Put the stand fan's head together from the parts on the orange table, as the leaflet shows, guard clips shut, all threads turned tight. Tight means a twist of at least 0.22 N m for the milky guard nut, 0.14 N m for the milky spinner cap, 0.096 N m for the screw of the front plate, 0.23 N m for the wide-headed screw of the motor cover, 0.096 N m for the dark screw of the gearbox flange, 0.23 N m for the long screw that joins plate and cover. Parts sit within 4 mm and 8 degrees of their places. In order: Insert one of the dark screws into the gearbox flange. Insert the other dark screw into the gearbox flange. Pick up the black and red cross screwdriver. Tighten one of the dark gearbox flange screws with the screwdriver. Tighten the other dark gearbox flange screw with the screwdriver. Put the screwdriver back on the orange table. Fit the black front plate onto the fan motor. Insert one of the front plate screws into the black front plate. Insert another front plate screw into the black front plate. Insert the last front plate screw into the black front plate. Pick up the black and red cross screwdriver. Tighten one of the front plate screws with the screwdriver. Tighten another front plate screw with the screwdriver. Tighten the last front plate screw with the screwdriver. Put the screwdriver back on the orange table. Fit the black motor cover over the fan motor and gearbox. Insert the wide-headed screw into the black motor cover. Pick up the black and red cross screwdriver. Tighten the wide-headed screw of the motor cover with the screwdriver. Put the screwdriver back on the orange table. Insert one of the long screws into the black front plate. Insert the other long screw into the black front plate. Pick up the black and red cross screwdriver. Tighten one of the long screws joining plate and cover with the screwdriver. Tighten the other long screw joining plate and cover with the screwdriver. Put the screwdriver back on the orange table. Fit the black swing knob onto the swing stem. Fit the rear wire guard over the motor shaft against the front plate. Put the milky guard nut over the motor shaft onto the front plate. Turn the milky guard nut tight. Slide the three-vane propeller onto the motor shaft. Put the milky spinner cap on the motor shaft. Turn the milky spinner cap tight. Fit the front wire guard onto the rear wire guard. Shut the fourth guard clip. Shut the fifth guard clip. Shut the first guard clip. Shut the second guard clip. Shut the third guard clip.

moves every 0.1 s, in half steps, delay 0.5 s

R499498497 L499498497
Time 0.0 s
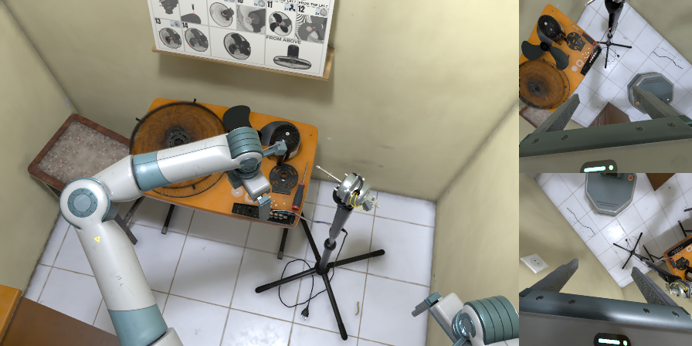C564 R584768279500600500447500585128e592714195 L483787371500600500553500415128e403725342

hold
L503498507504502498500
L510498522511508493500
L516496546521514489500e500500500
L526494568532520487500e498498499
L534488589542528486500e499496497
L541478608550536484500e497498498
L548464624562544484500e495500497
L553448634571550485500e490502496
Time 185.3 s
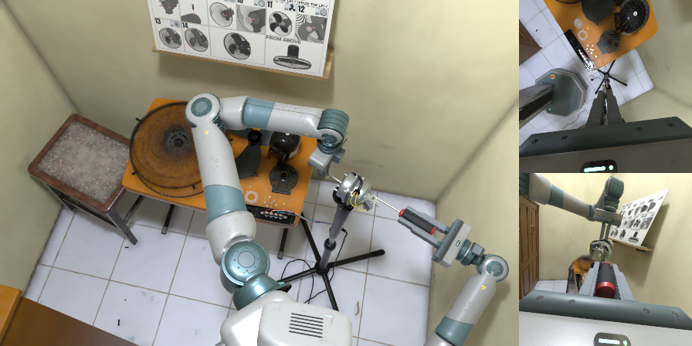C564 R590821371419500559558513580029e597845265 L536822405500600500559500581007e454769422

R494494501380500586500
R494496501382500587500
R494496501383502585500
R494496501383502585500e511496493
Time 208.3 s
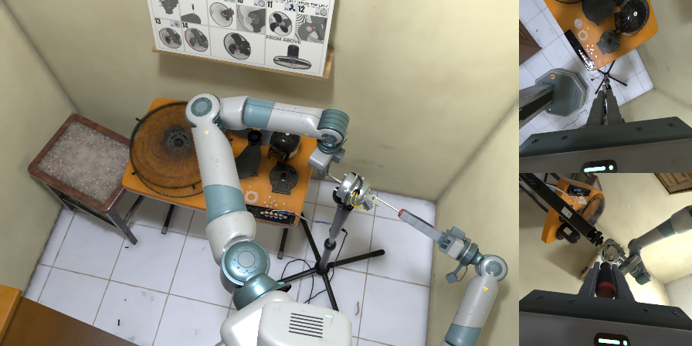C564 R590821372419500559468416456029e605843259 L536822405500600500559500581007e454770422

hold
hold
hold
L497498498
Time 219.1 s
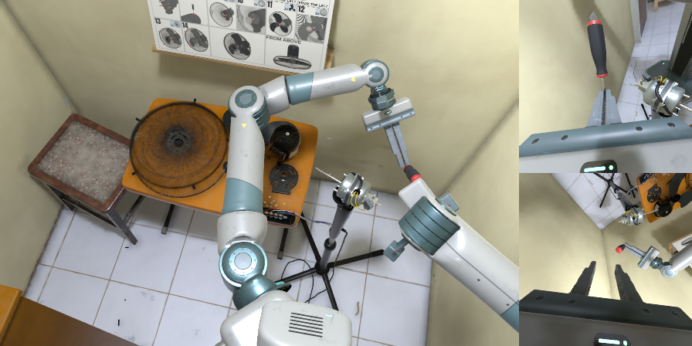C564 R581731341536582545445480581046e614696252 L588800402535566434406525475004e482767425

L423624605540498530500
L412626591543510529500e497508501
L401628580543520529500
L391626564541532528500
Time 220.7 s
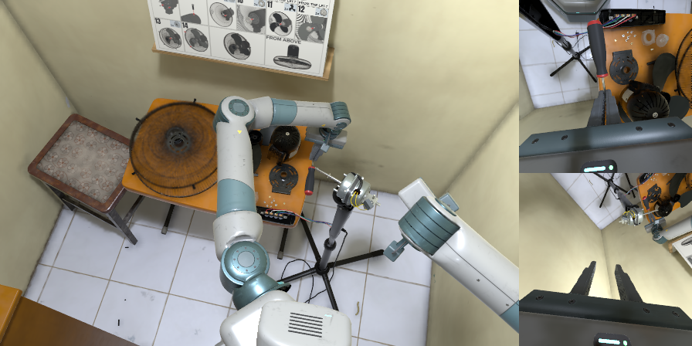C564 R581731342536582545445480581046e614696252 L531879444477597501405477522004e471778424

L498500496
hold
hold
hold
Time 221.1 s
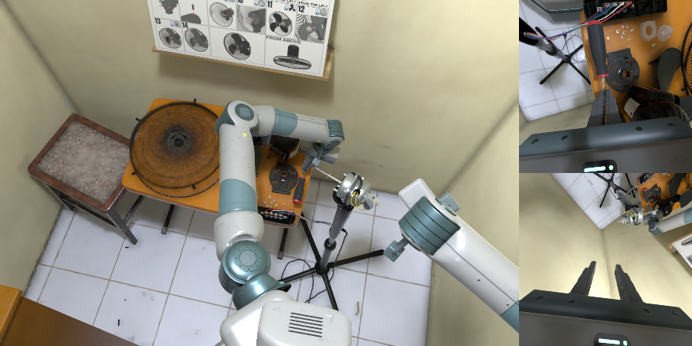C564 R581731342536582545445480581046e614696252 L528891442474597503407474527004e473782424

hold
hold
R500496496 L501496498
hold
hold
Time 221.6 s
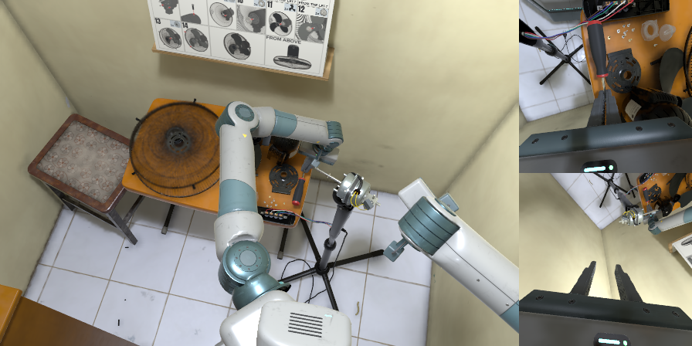C564 R581731342536582545445480581046e614696252 L527891442474597503407475527004e473782424

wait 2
L499512497502500501500
L500528496
L500538496
L500540496
L500534496
L500526496
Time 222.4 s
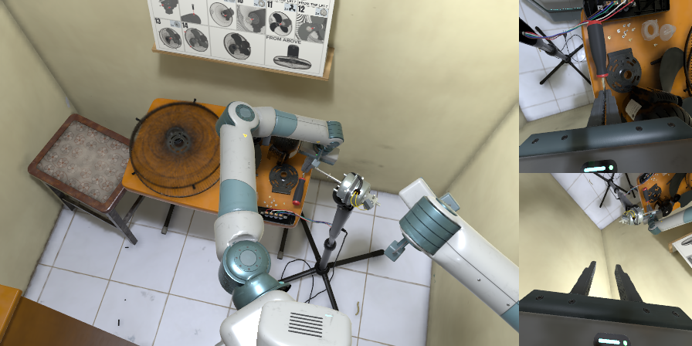C564 R581730342536582545445480581046e614696252 L528891442474597503407475527004e474783424

L499514497
hold
hold
hold
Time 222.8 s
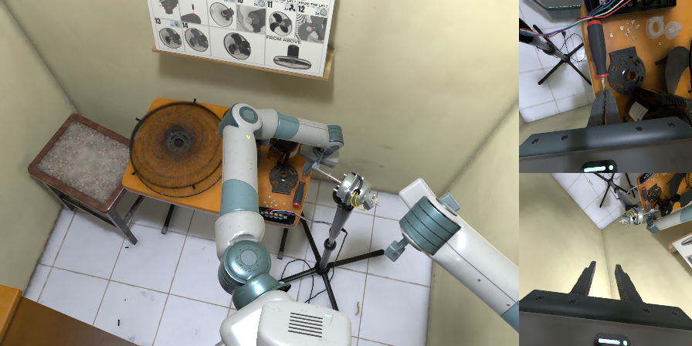C564 R581730342536582545445480581046e614696252 L528898442474596503407474527004e476786424

L499496497500500500510
L499496497501500498508
hold
hold
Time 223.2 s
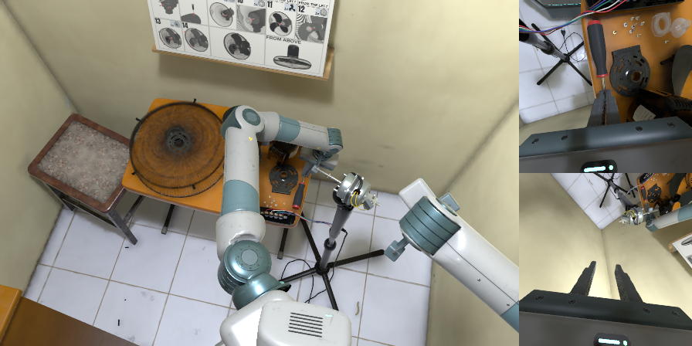C564 R581730342536582545445480581046e614696252 L528900442474596503407474527004e477787424

hold
L499496497
hold
hold
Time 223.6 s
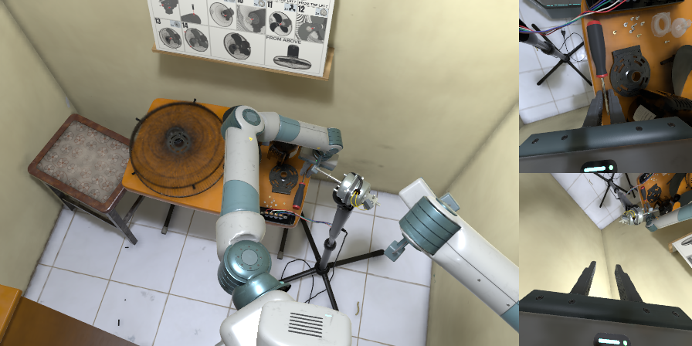C564 R581730342536582545445480581046e614696252 L528900442474597503407474527012e477787424

L504468498
L507440497
L509414496
L501408491498500499519
L478420472495496490500
L448440456490492478521
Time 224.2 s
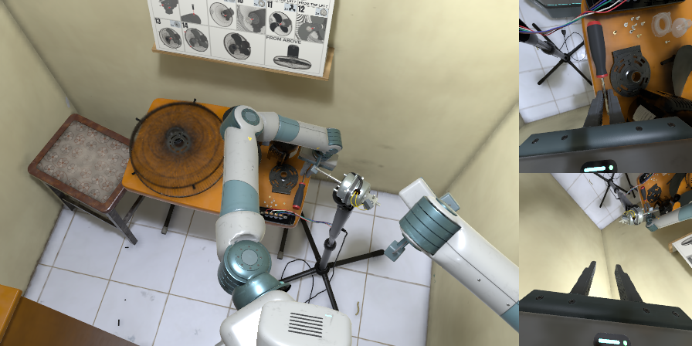C564 R581730342536582545445480581046e614696252 L528900442474597504407474527012e476786424

L411468461491486469500
L391492482496484462500
L399520503500486467500
L422538512501490475500
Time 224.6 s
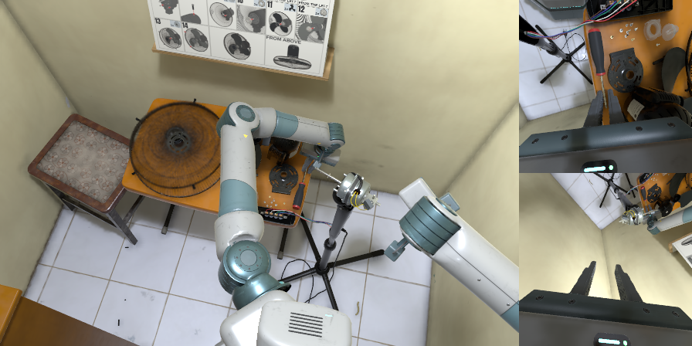C564 R581730341536582545445480581046e614696252 L529887441476597503407476527031e471781424

R502500497 L455536512501494487500
hold
hold
hold
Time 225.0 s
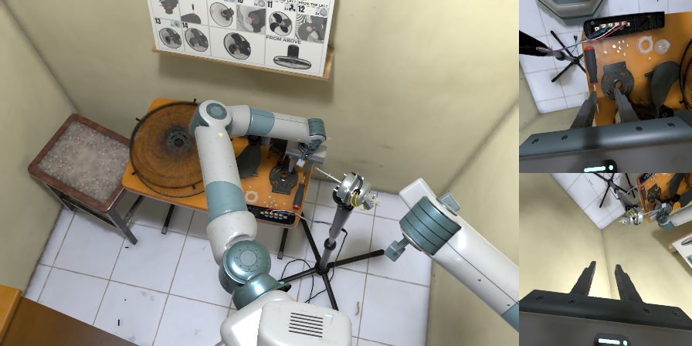C564 R581730342536582545445480581046e614696252 L516884437491600499403492521042e446776419

hold
hold
hold
hold
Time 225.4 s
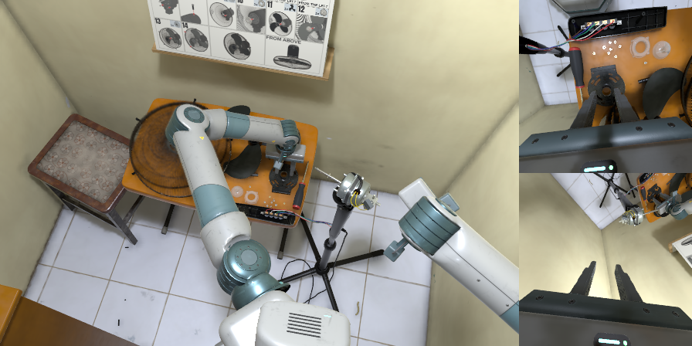C564 R581731342536582545445480581046e615696252 L509889439500600499402500518042e440775417

L500520500501500498500
L500542500
L500556500
L500554500503498499500
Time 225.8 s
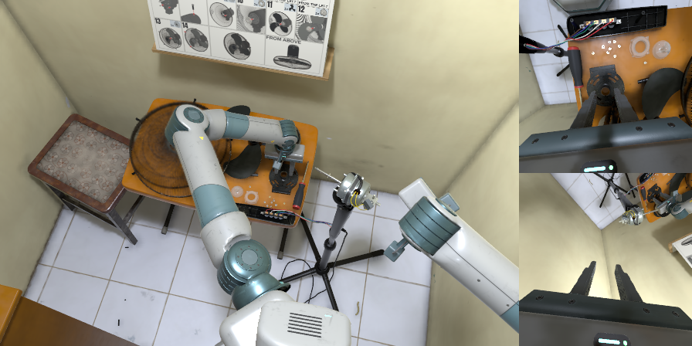C564 R581731341536582545445480581046e614696252 L508889439500600499402500518042e440775417

L498538499
L498520499
hold
hold
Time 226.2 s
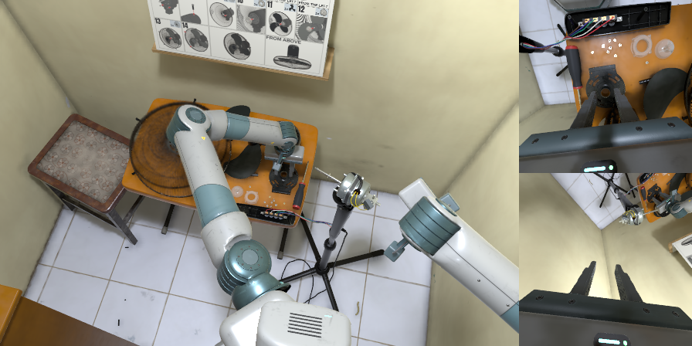C564 R581731341536582545445480581046e614696252 L508894439500600499402500518042e442777418

hold
hold
L501498498500500500460
L499498497500500500460
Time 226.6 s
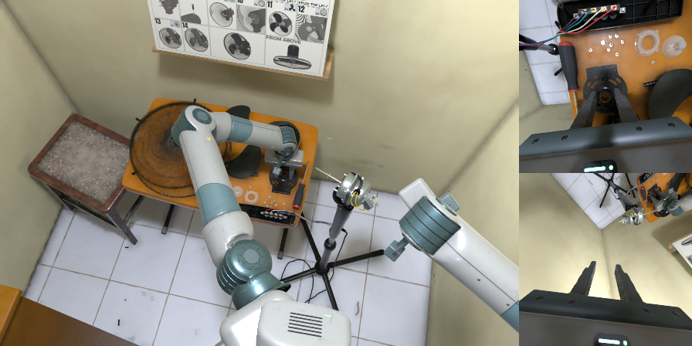C564 R581731342536582545445480581046e614696252 L508899439500600500401500517042e444779418

L499496497500500500464
hold
hold
hold
hold
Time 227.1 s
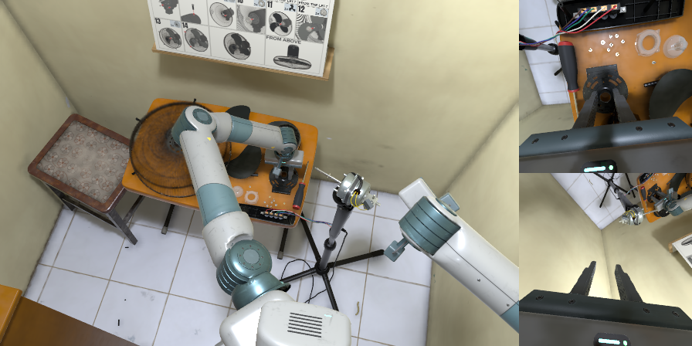C564 R581731342536582545445480581046e614696252 L508899439500600500401500517026e444779419

hold
L491492487491500506500e513496506
L483484478483500513500
L482470472478500517500
L483456475481502516500
L488438481
L492424486492500505500
L493406484
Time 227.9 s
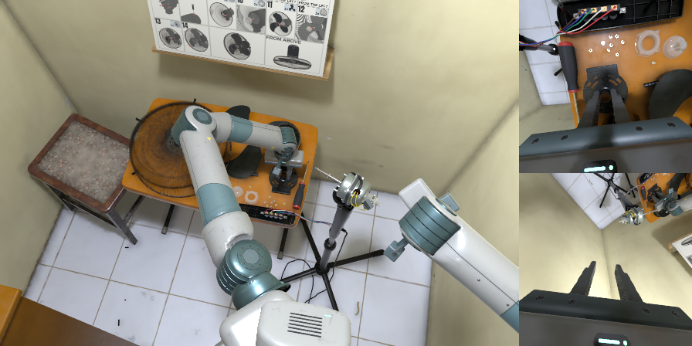C564 R581731342536582545445480581046e614696252 L507899438498600497401499517026e445778419

L493396481
L493386477
L493384474
L494382472
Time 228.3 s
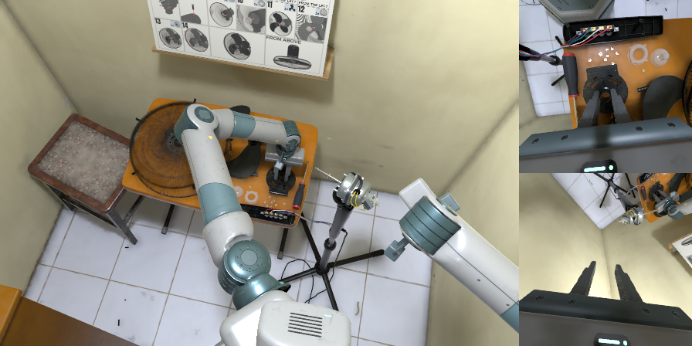C564 R581731342536582545445480581046e614696252 L505892435491599489402493518026e444776419

L494388472
L494418480
L496452488
hold
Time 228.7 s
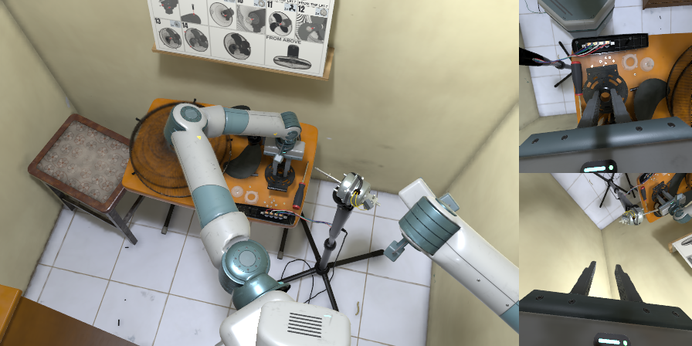C564 R581731341536582545445480581046e614696252 L504874432491599488402494517026e436772416

hold
hold
hold
B500500501
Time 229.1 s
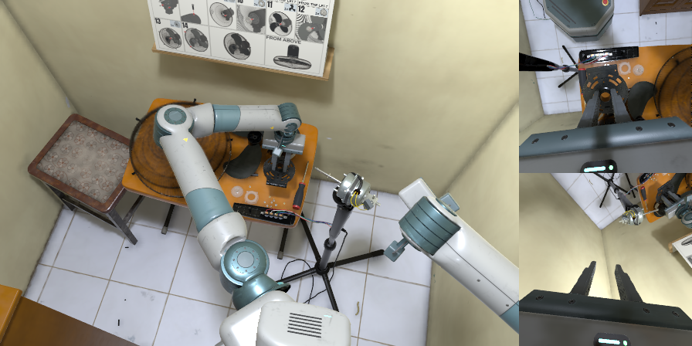C564 R581730341536582545445480581046e614696252 L504861429491599488402494517026e431770413

B497504510
B492511526
B487518543
B483523556
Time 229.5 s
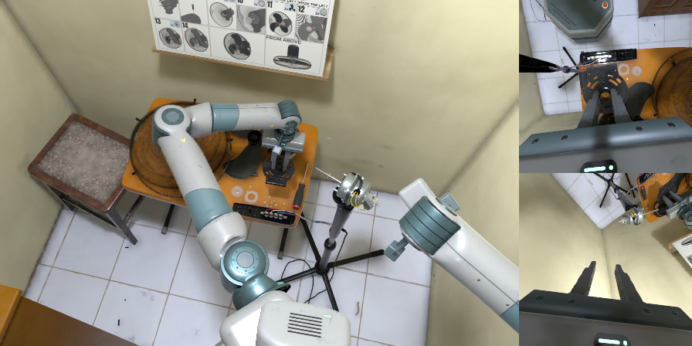C564 R581731342536582545445480581046e614697252 L503860429491599487402493517026e431770413

B481526562
B481525562
B483522556
B487517544
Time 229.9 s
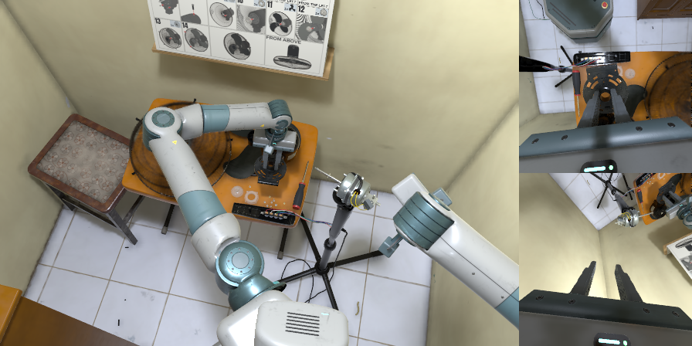C564 R572731349532582547439479577046e610696262 L488859430491599487401493510026e415770410

B492510526
B497504512
B498506515
B496514531
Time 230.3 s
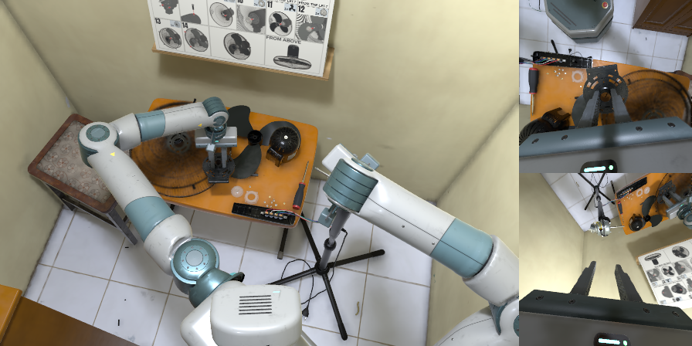C564 R539731366524582552426480565046e595696287 L443860431495599485400494492026e377770397

B492522548
B490527558
B488530563
B489529561
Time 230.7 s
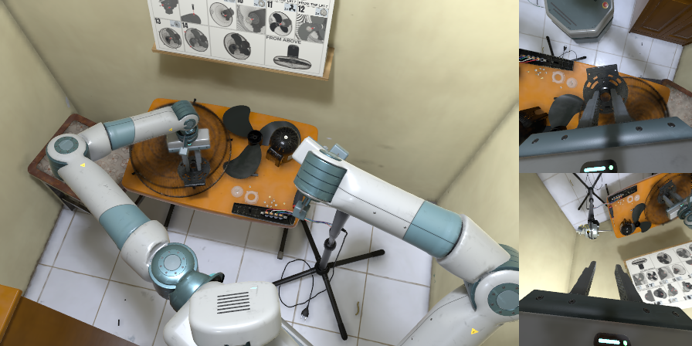C564 R531731369520582554423479560046e590697294 L430859429495599485401493486026e365770392

B491524553
B494517538
B497508521
hold
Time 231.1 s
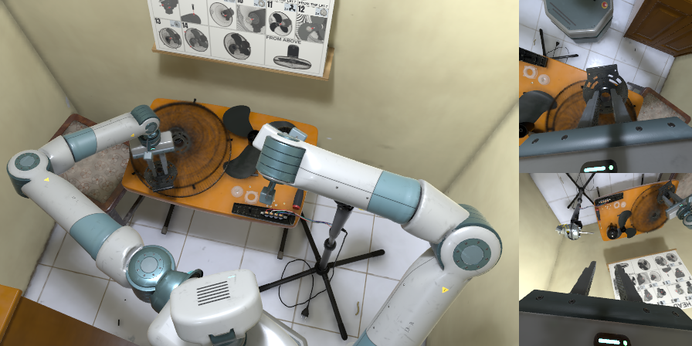C564 R500731381511582556414480546046e571696316 L391860423498599484405494470026e334770375

hold
hold
hold
hold
